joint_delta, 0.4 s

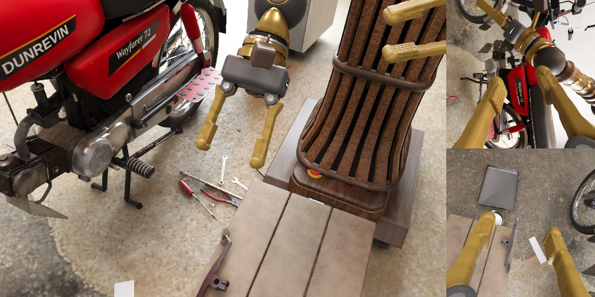R joints 78 22 65 69 26 39 92, 679 -156 706, 75 2 -66, 3 -100 0, 64. L joints 63 41 90 104 58 4 -84, 495 -4 826, 40 -87 -29, 12 -26 96, 40. Torso joints 319. Camera 991 -15 1064, -62 -30 -72, -45 89 1

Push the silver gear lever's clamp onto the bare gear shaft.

R496499502496498498500500 L500499496495507494493500 T488
